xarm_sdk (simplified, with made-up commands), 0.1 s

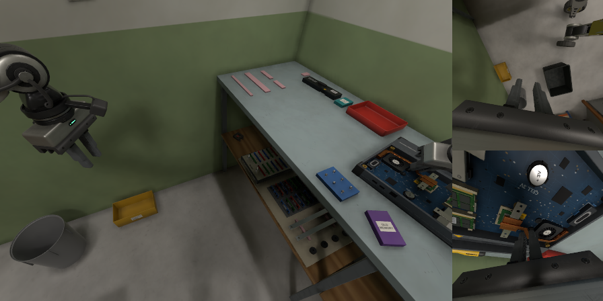R 433 -552 895, 45 -17 -88, 35 94 -1, 7. L 420 309 978, 1 -1 -100, -99 15 -1, 24. Base. Camera 120 -2 1308, 69 -2 -72, -3 -100 0
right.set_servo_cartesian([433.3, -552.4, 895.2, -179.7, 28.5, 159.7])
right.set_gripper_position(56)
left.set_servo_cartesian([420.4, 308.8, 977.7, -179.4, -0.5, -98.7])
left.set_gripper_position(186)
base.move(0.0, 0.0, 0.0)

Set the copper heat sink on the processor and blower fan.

right.set_servo_cartesian([433.4, -552.4, 894.7, -179.6, 28.4, 159.7])
right.set_gripper_position(1)
left.set_servo_cartesian([420.5, 308.6, 977.5, -179.4, -0.4, -98.7])
base.move(0.1, 0.0, 0.0)
